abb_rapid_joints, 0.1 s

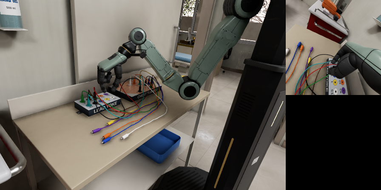R joints -57 16 120 17 -100 -20, 299 477 130, 2 2 -100, 8 100 2, 8, tips 20 37 148, 21 76 150, 8 52 89, -13 48 80. Torso joints 608. Base. Camera -378 748 424, 76 -51 -40, -52 -85 9
MoveAbsJ [-57.2,15.7,119.6,16.5,-99.7,-20.4], vmax, fine, tool0;
g_MoveTo 8.2;
Set_thumb [19.6,36.7,148.4];
Set_index [20.7,75.7,149.9];
Set_middle [8.3,52.2,89.0];
Set_ring [-13.3,48.4,79.7];
Set_torso [608.3];
Set_base [0.0,0.0,0.0];

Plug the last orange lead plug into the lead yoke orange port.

MoveAbsJ [-59.0,14.9,120.5,19.6,-100.1,-33.0], vmax, fine, tool0;
Set_thumb [19.8,36.6,148.3];
Set_index [20.3,76.2,149.9];
Set_middle [8.2,52.5,88.6];
Set_ring [-13.3,48.4,80.1];
Set_base [0.2,0.0,0.0];
